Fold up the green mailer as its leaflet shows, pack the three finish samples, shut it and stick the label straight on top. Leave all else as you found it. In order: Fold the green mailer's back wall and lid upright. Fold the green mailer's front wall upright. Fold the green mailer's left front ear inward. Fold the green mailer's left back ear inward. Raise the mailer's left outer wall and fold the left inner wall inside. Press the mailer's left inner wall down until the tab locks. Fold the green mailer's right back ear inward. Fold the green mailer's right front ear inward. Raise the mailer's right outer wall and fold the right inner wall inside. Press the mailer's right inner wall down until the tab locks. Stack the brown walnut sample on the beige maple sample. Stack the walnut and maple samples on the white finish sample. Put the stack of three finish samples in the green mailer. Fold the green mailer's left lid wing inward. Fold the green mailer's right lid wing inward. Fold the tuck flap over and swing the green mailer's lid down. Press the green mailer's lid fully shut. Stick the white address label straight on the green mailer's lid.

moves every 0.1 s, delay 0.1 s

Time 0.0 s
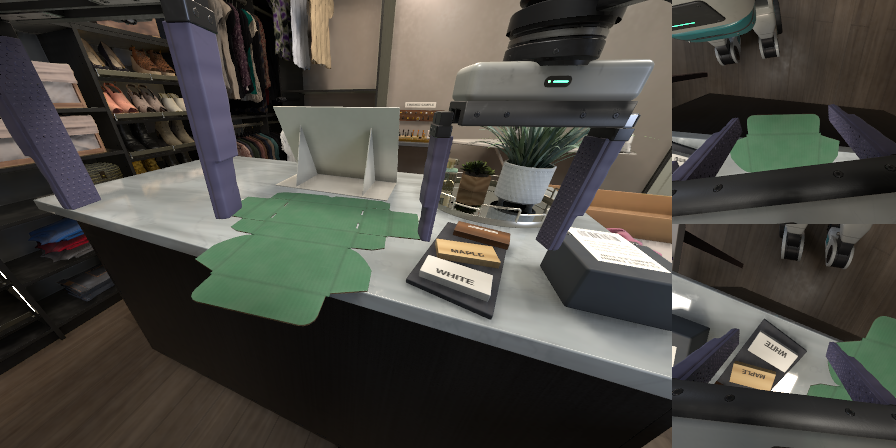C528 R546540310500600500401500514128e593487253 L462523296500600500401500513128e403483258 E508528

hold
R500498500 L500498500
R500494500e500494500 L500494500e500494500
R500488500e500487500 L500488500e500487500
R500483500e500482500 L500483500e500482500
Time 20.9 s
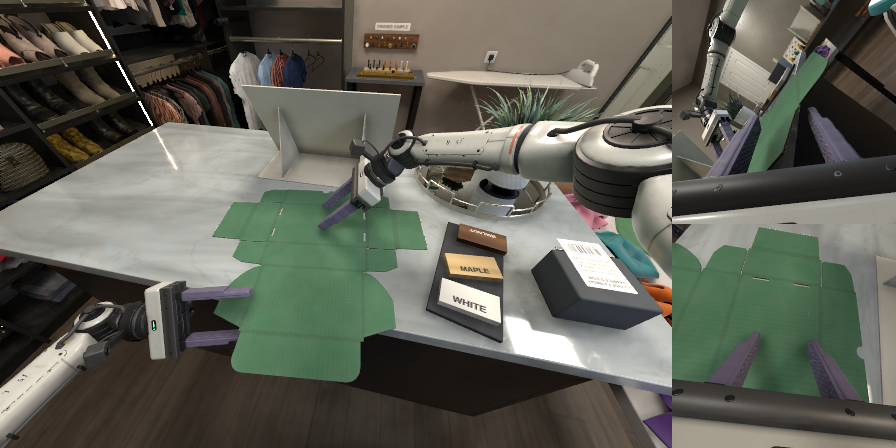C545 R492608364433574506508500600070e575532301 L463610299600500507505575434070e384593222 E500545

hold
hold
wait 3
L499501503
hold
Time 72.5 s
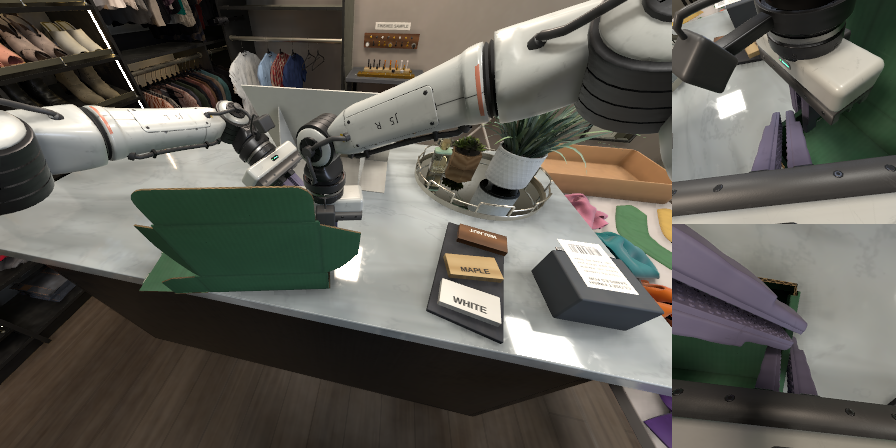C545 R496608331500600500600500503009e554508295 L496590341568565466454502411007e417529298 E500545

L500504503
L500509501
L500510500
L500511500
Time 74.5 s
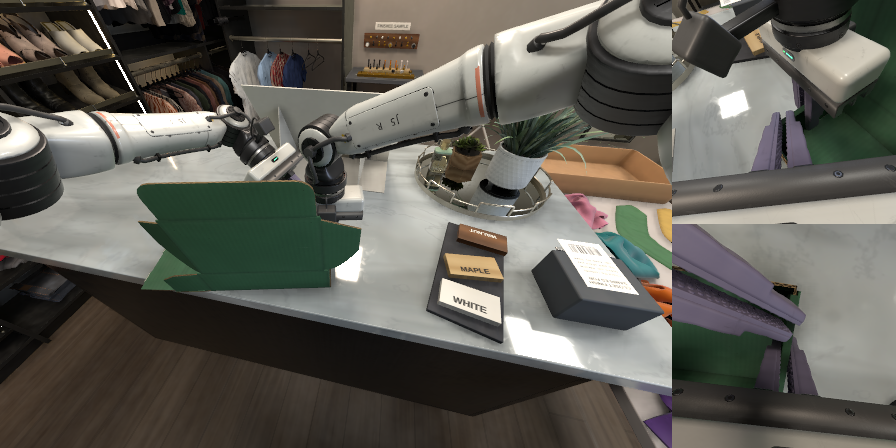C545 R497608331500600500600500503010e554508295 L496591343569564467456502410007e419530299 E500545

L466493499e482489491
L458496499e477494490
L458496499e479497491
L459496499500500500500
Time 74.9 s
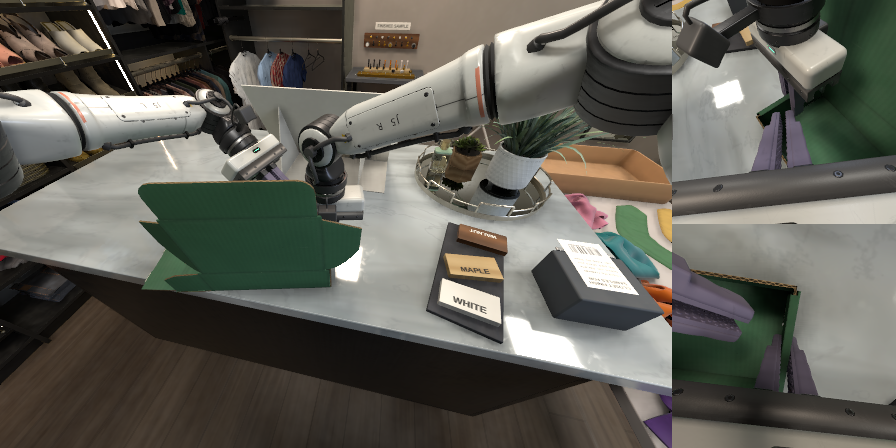C545 R497608331500600500600500503009e554508295 L484588342566568467456500410007e413526296 E500545

L462496499
L476498499
hold
hold
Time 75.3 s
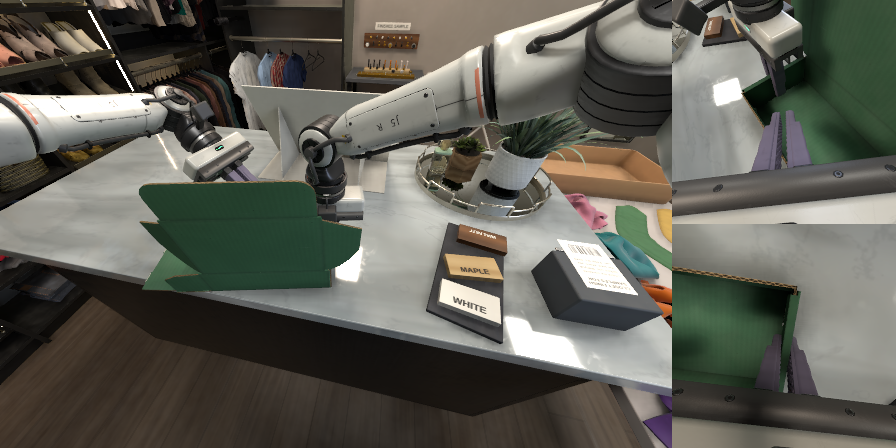C545 R497608331500600500600500503009e554508295 L468586342566568468456500410007e405526293 E500545

hold
hold
hold
R499501500500500500490 L481503494500495500508
L461506487500489500521
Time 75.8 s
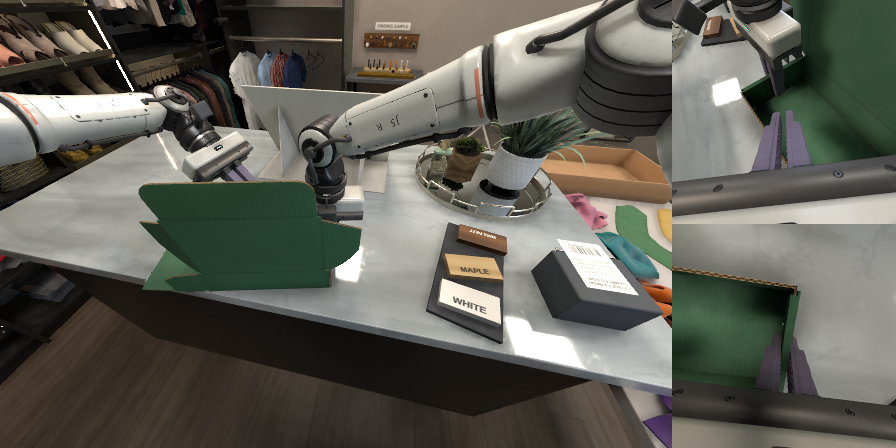C545 R497608331500600500600500503009e554508295 L468586342566568468456500410007e405526293 E500545

L449508482500486500500
R500501499 L447509480500485501533e448506453
R507501497 L452510477500484502500
R514501494 L457512475500485502510
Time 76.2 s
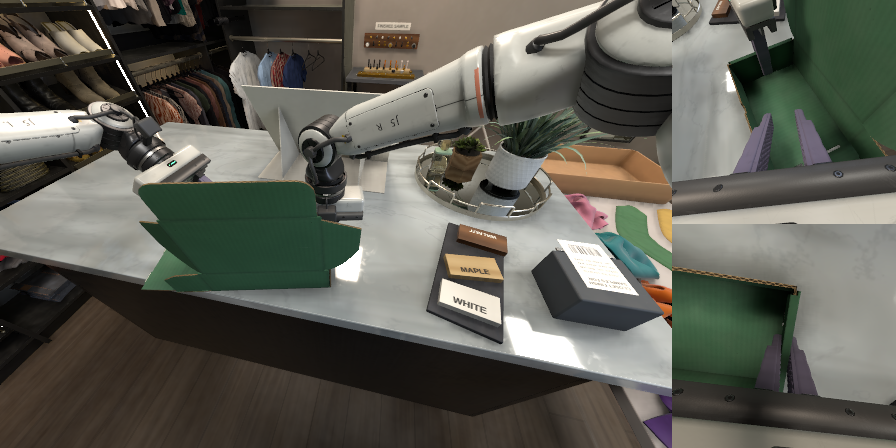C545 R497608331500600500600500503009e554508295 L449589335570569481474500403040e384526276 E500545

R518501492 L462518477500487504500
R518501492500501500500 L464526479500489506508e477518460
R517501493 L469528475500492507500
R517501492e517497498 L476525466500493506500
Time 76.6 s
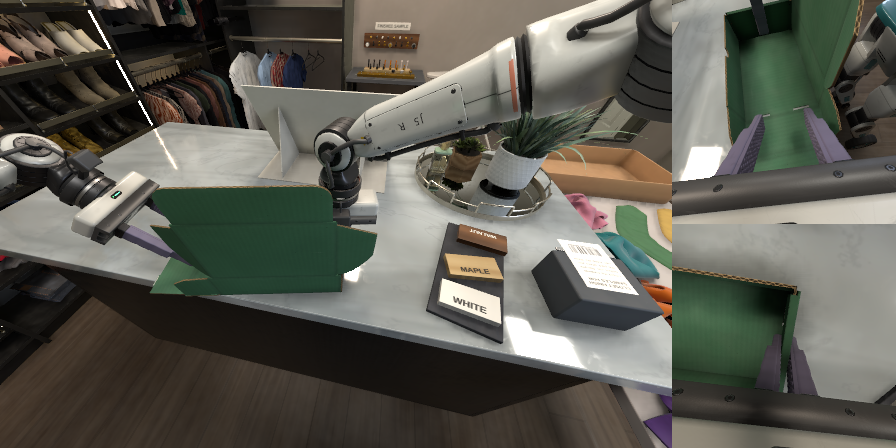C545 R503608328500600500600500502009e560505294 L431597325569573497495500400058e369531255 E500545

R518501492e521501500 L494516451500496504500
R518501492e520500499 L511508438
R518501493500501500500 L518505433
R516501493 L517504437
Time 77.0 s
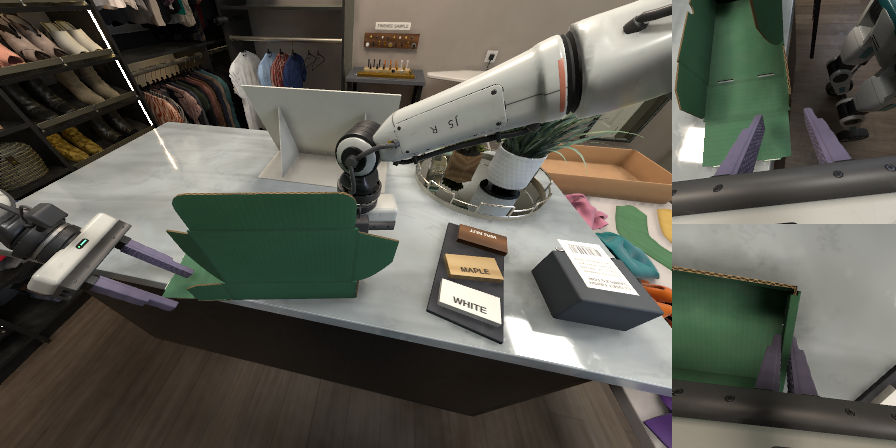C545 R511608325500600500600500502009e569504293 L427605304564577502502500400058e363540232 E500545

R510501496 L511502461499502500500
L504501486
hold
hold
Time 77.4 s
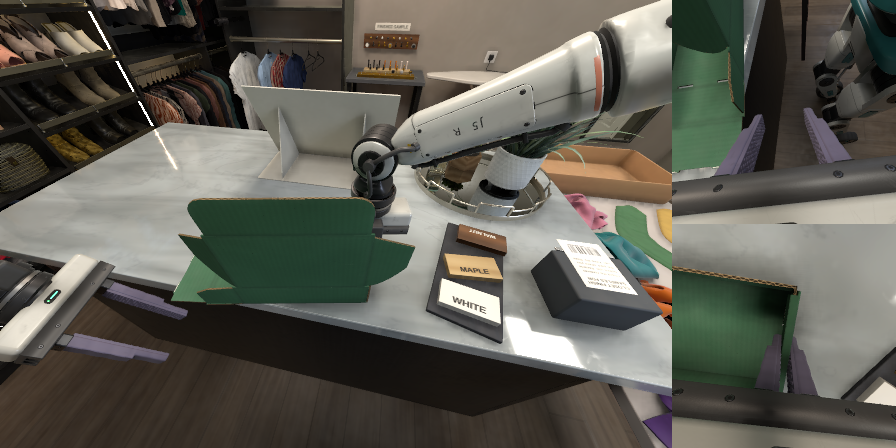C545 R515608323500600500600500501009e573503292 L432606287564577501501501400058e364547216 E500545

hold
hold
L522500507500500495500
L541499514500500491500
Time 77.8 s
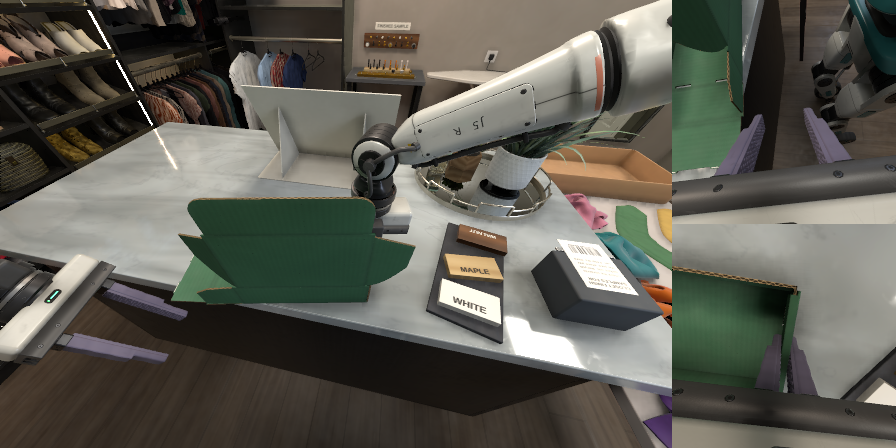C545 R515608323500600500600500501009e573503292 L433606287565576501501500400058e364547216 E500545

L532499522500500493500
R500501500 L514500529
L509500530500500496500
L514500526500500494500
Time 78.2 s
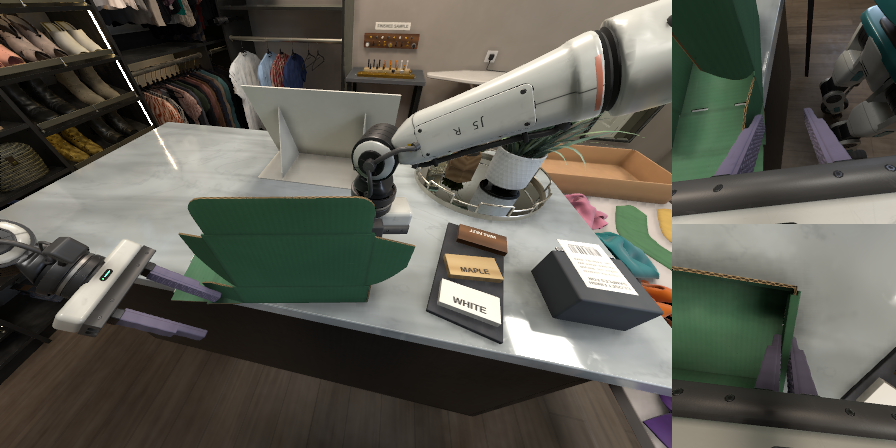C545 R516608323500600500600500500009e573503292 L445606297571570500500499400058e363541231 E500545

L521500521501499491500
L526499516501499489491
L528499511501499490500
L529499506500500491466
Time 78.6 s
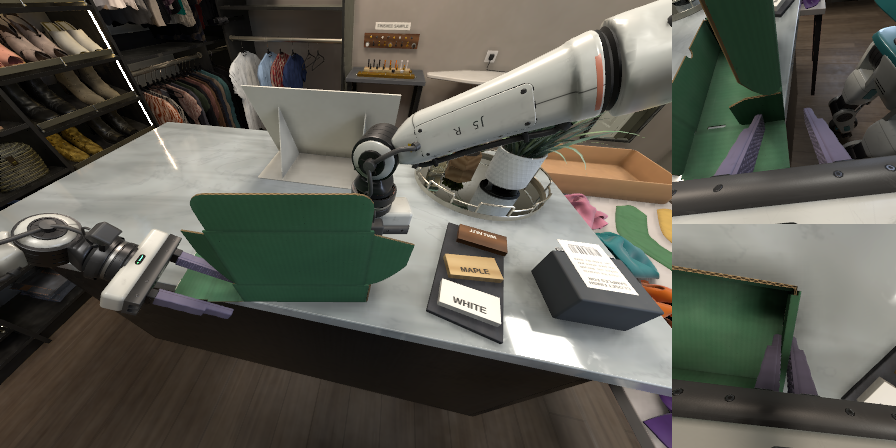C545 R516608323500600500600500500009e573503292 L454606305580559500501500400058e365538243 E500545

L527500499500500494500
R500501500500500500500 L521500495500500497500
L512499496
hold
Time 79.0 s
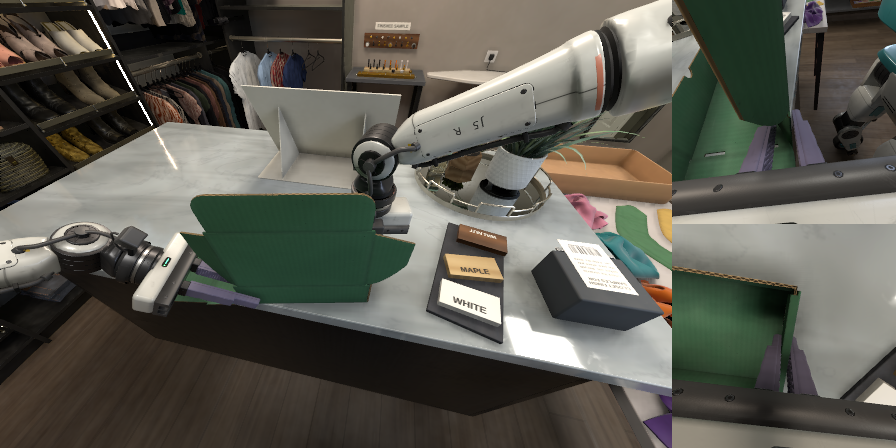C545 R516608323500600500600500501009e573503292 L465606305585553500500499400024e367539250 E500545

hold
L500500500500500500482
hold
hold
hold
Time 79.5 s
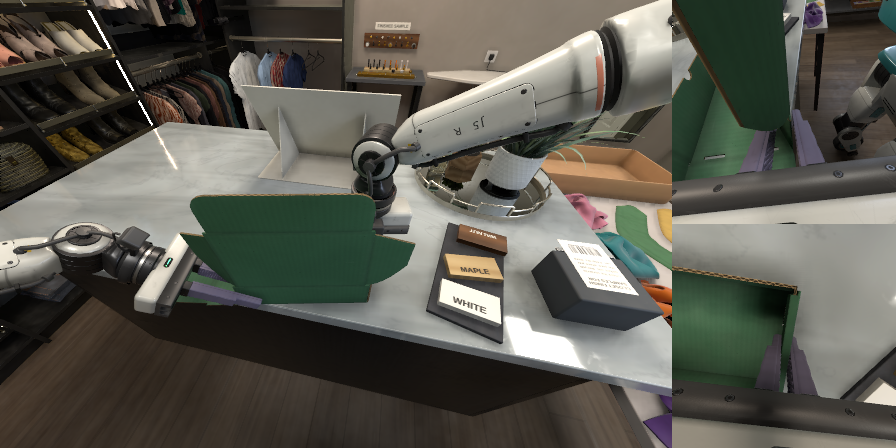C545 R516608323500600500600500501009e573503292 L465605305585553500501499400024e367539250 E500545

R499501500
hold
L500500499500501500518
hold
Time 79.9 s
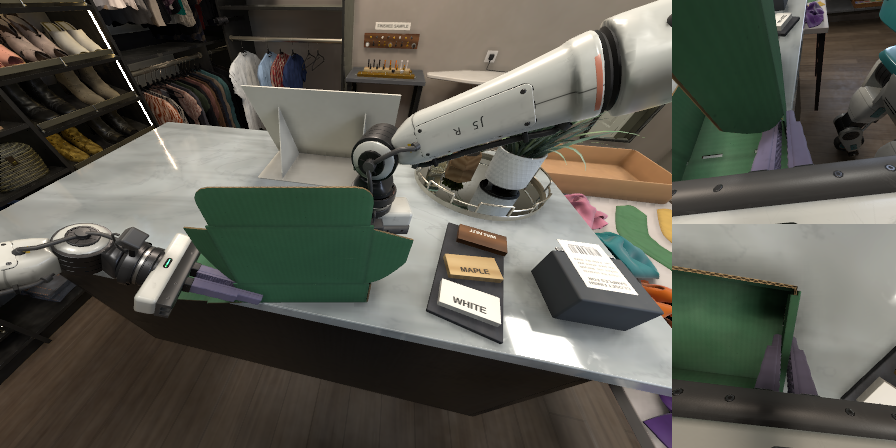C545 R516608323500600500600500500009e573503292 L465605305585553501501500400008e367539250 E500545

hold
hold
L497501500500500500525
L484501500500500503500
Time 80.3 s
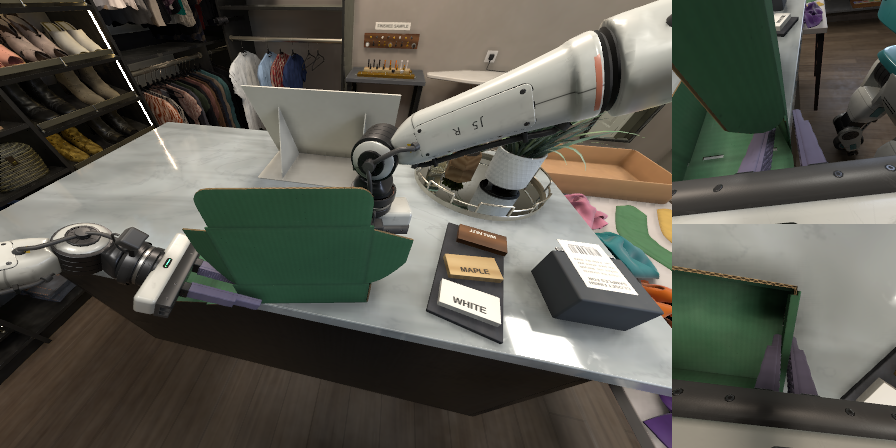C545 R515608323500600500600500501009e573503292 L465605305585553500501500400036e367539250 E500545

L469501501500500507511
L461501508500500510500
L458501517500500513500
L461501527499500514500
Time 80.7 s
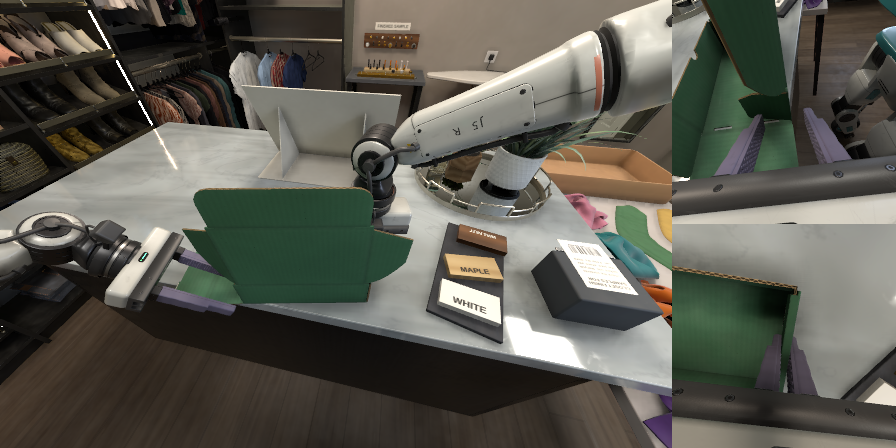C545 R515608323500600500600500501009e573503292 L451606307578563501501500400058e365539245 E500545

L465501534499500513500e508488524
L468501539500500512500e511486530
L471501540500500511500
L482501543500500507500
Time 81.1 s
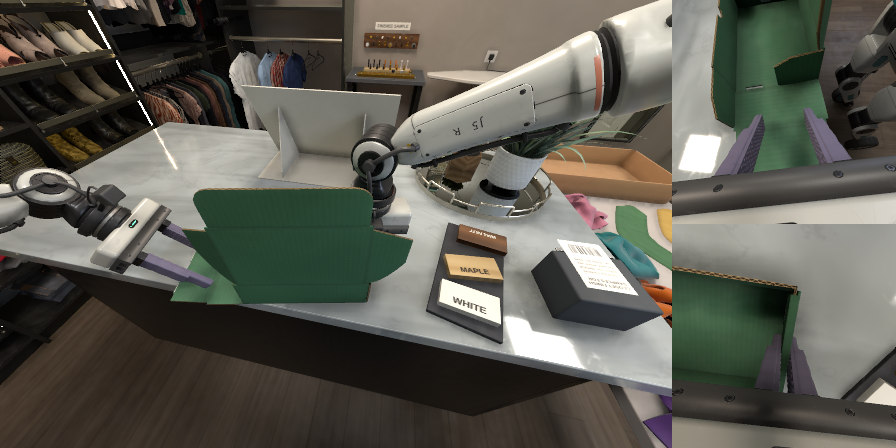C545 R515608323500600500600500501009e573503292 L436606322565576500501500400058e368534252 E500545

L493500547
L499501549
L500501549
L500501549
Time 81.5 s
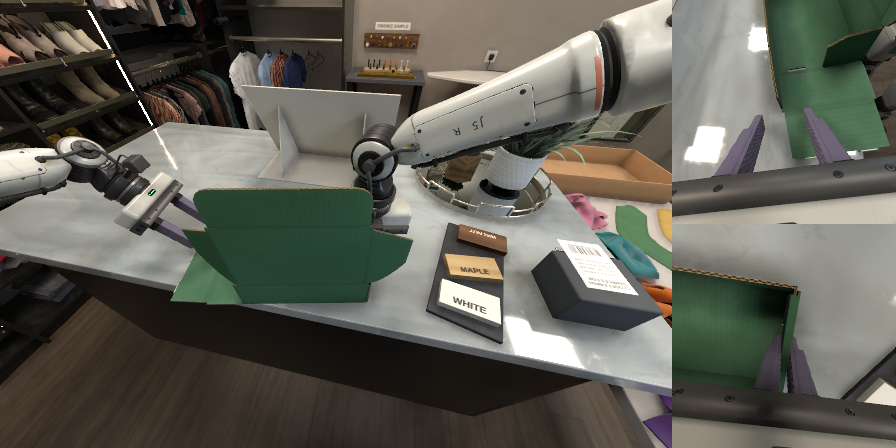C545 R515608323500600500600500501009e573503292 L432606343562578499500499400058e377533269 E500545

L503500545e536508538
L521500522501499494500e519507519
L536499497501499489500
L527500479501499491500
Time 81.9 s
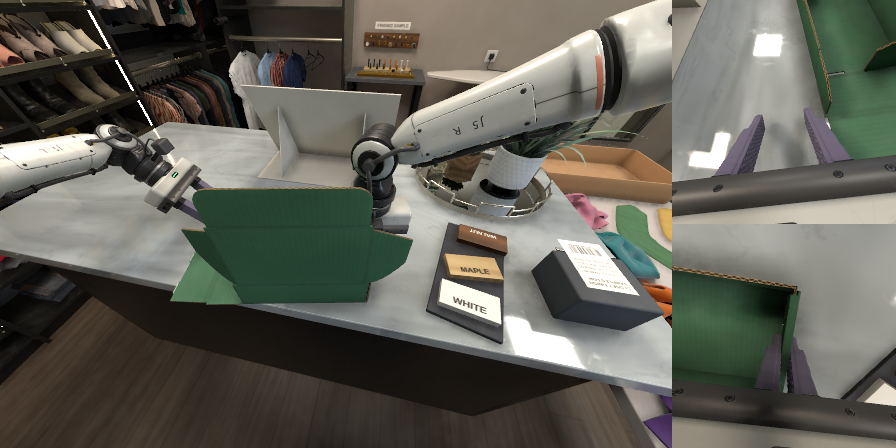C545 R515608323500600500600500501009e572503292 L439606356567575500500499400058e390536284 E500545

L512499472501500495500
L509499471500500496500
L514500474500500494500
L522500479500500491500
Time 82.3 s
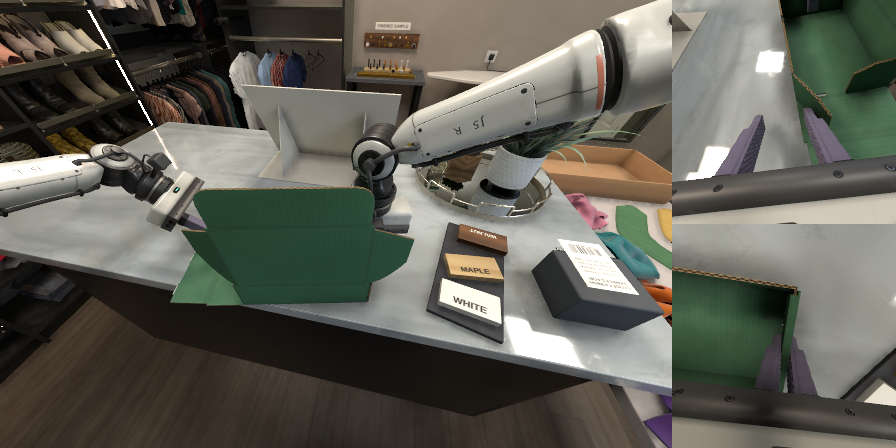C545 R516608323500600500600500502009e573503292 L446606345573569501501500400058e382537275 E500545

L527500484499500489491
L529499490499501489500e500508500
L529499495500501491466
L526500502500500494500
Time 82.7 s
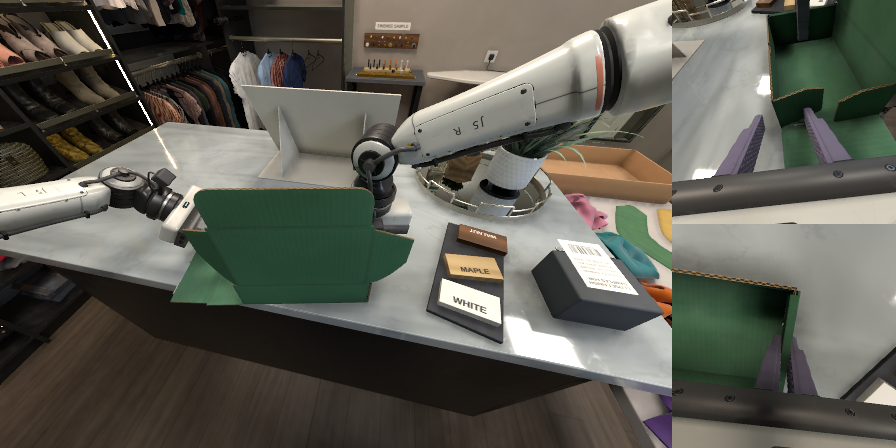C545 R515608323500600500600500501009e573503292 L457606339582557500501500400050e379540272 E500545

L521500505
L512500504500500499500
hold
hold
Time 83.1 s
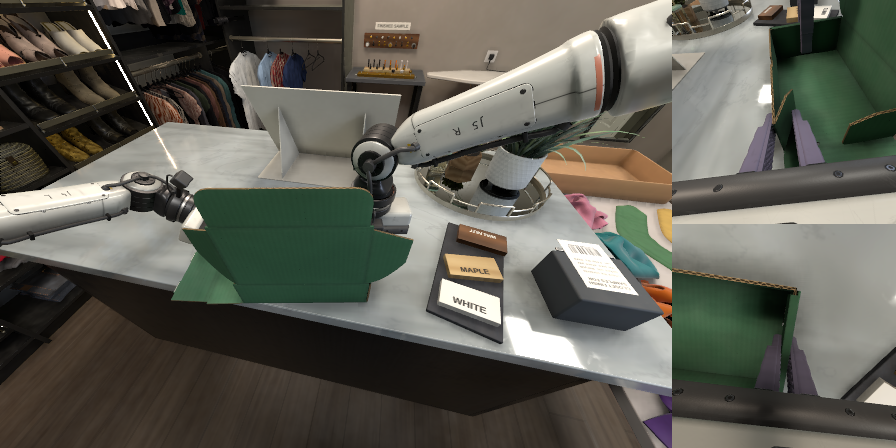C545 R515608323500600500600500500009e572503292 L465606340585553500500500400024e381542275 E500545

L499500501500499500482
hold
hold
hold
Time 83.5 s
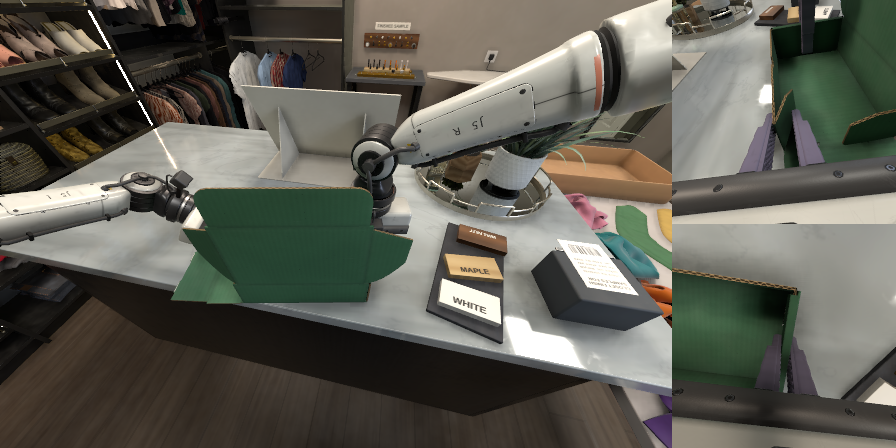C545 R515608323500600500600500501009e572503292 L465606340585553501501500400016e381542275 E500545

hold
hold
L500500500501500500518
hold
hold
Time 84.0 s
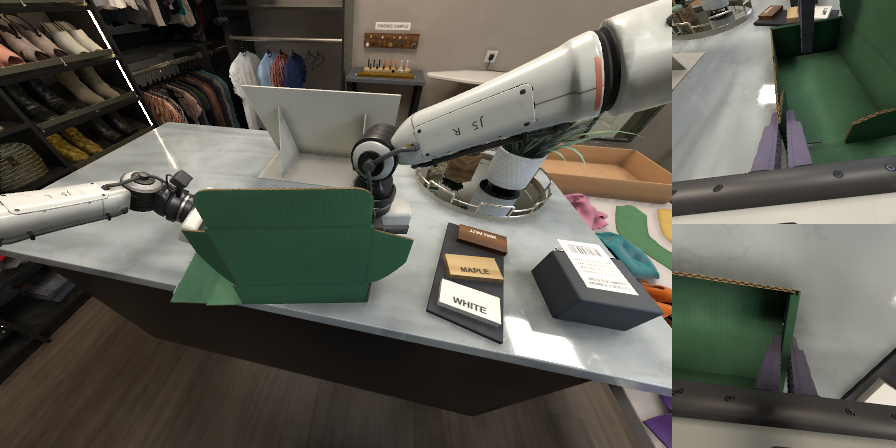C545 R515608323500600500600500501009e573503292 L465606340585553500500500400008e381542275 E500545

L501500500500499500500
hold
L500501501
L497501501500500500525
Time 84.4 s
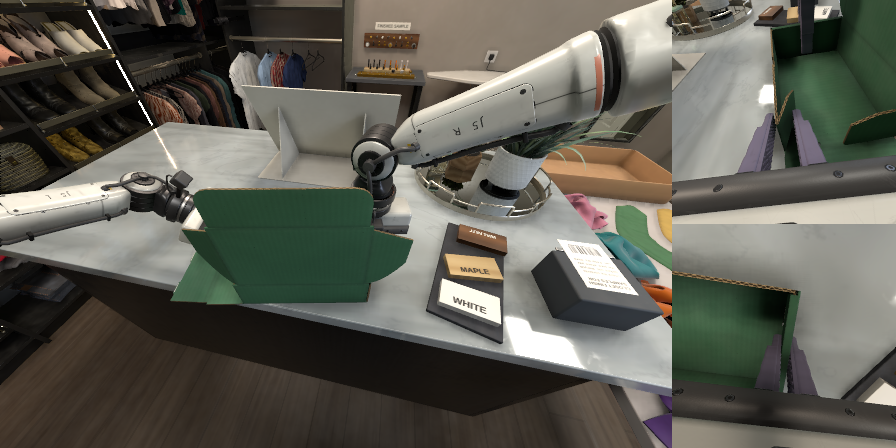C545 R515608323500600500600500501009e573503292 L465605340585553500501500400026e381542275 E500545

L484501501500500503500
L469500501500500506514
L460499499497500509500
L456498497494501511508e498485497
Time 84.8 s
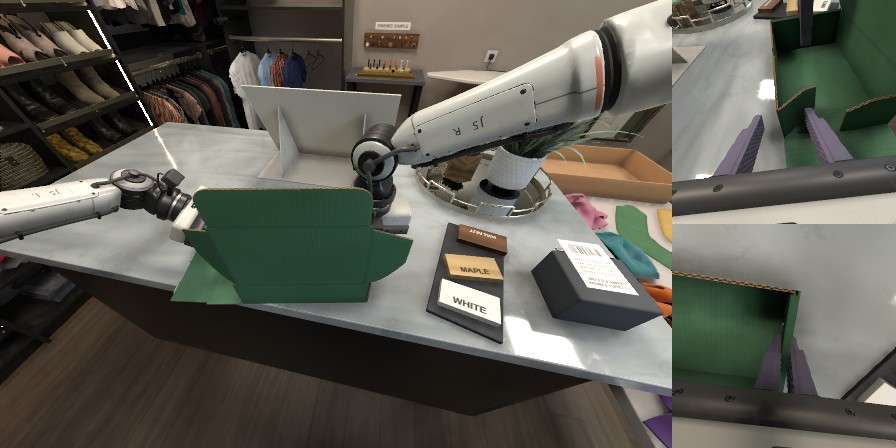C545 R515608323500600500600500501009e573503292 L458606340582557501501500400061e380541273 E500545

L454496496490502510500e503485502
L453494494487502509507
L453493493485502509500
L453492493485502508508
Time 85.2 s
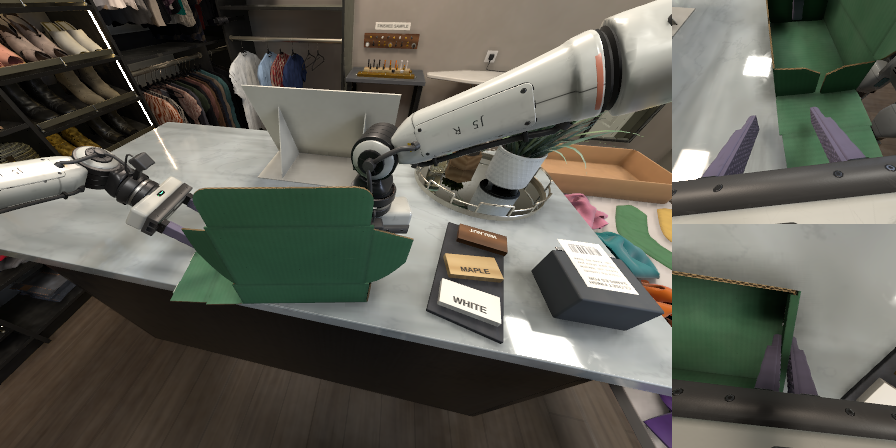C545 R515608323500600500600500501009e573503292 L438603338573568491500486401076e380536273 E500545

L453492494485502508500
L456493494486502508500
L474496496491501505500
L492499498
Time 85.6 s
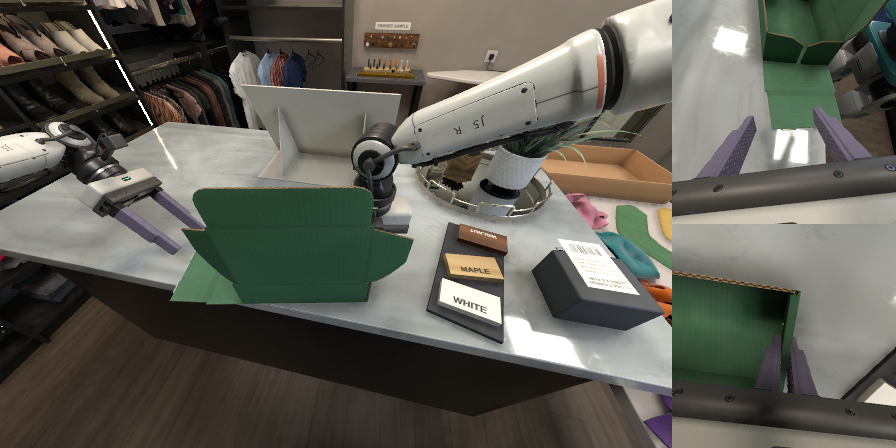C545 R515608323500600500600500501009e573503292 L417600336564572474501465406084e387536281 E500545

hold
hold
R501501500500500506500
R502501500500500511500
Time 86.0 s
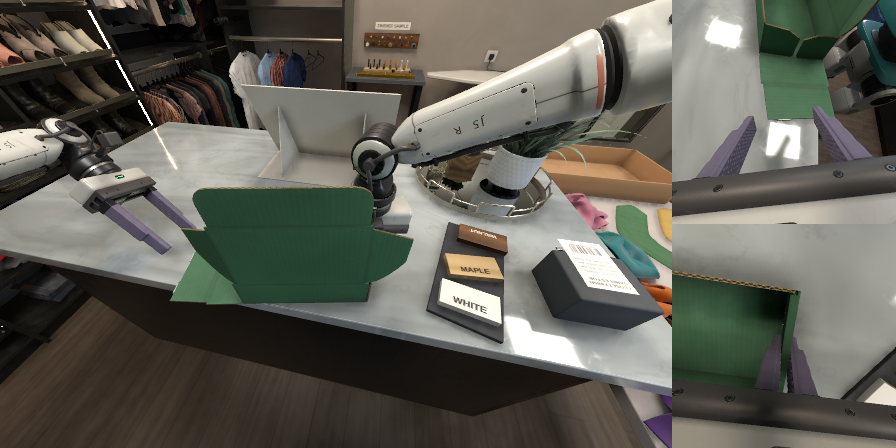C545 R515608323500600500600500501009e573503292 L415599335563572472501463407084e388536282 E500545

R502501500500500514500
R502501500500500514500
R502501500500500514500
R502501500500500512500 L503500500499500499500
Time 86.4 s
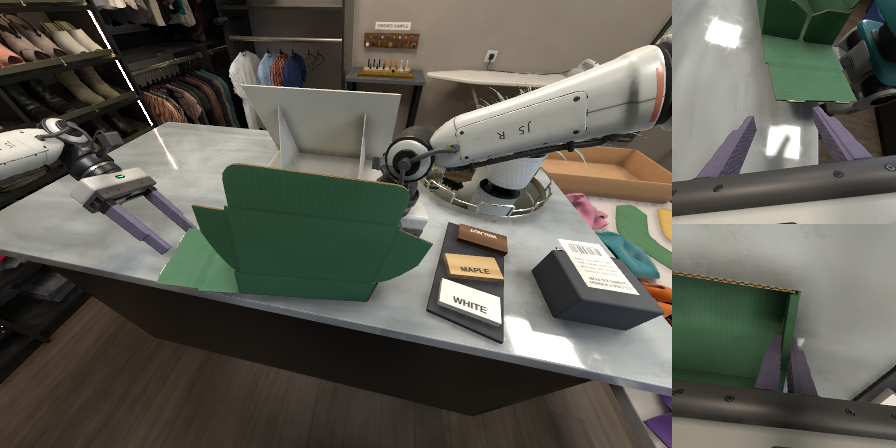C545 R516608323481598500598519501009e587507290 L415599335563572472501463407084e388536282 E500545

R501500500500500507500 L517500500497498495500
L531501499495497491500
L537501499493496489500e503508503
L536499499493496489497e504507503
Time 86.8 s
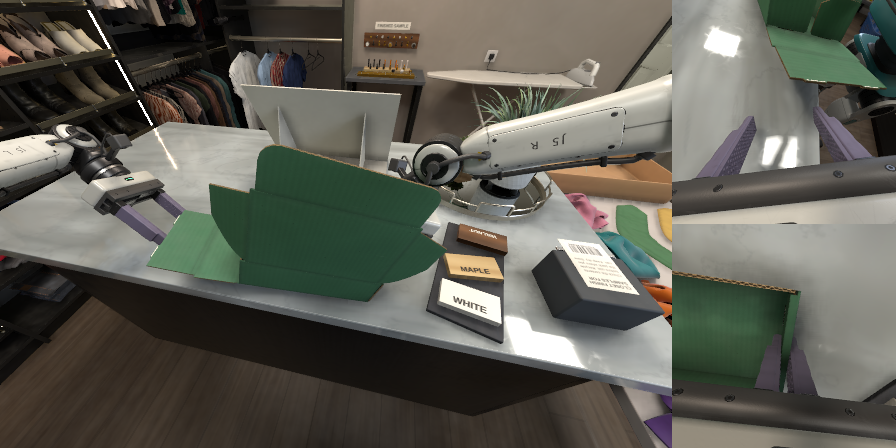C545 R517608323470595500595530501009e594510288 L422600335569566470500459409084e389538283 E500545

R499501500500500495500 L525495494494498491500
R499501500500500489500 L512490489495501492494
R498501500500500486500 L505487487495502493500
R498502500500500486500 L504487487495502494497
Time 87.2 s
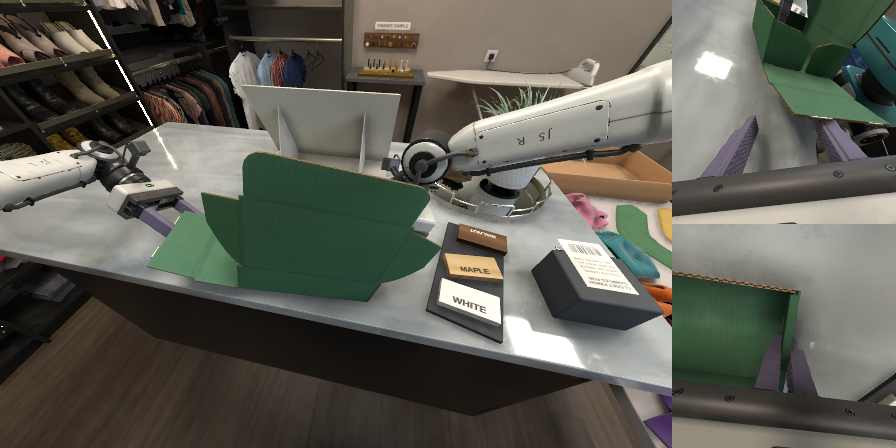C545 R516608323478597500597522501009e589508289 L433597332578553466496450413078e389541283 E500545

R499502500500500486500 L505486487495502494500
R499501500500501486500 L506486488494502493509
R500501500500501491500 L505486491488499490500
L505485495481495488518
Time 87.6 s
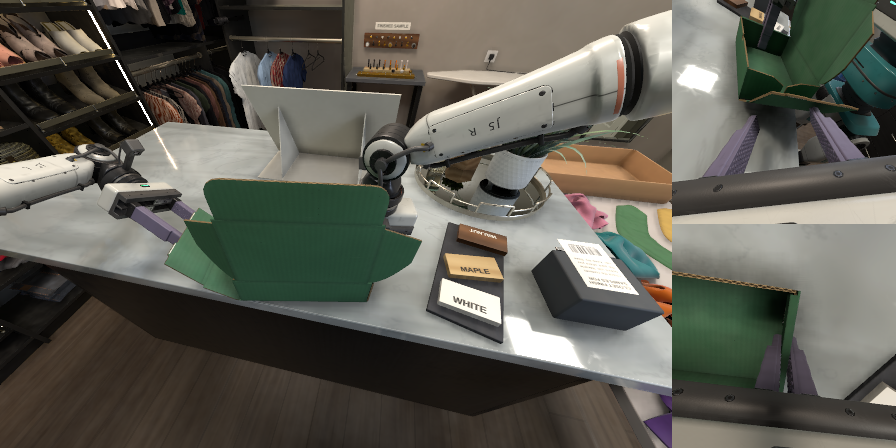C545 R515608323497600500600503501009e575504292 L435592327581543460489444418075e388541282 E500545

R501501500500500499500 L506484497478492488500
L507484498478490492524
L509488499484488504500
L512492500490487515526e471468472
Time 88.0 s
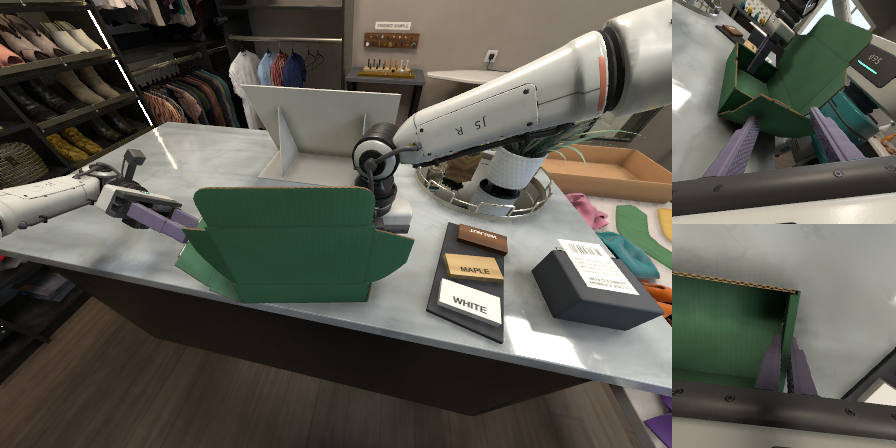C545 R516608323500600500600500501009e573503292 L438585325590517461487424437078e388548281 E500545

L513493499494487521500
L512495498496489522509
L508499489506494518500
L504503480516501514509
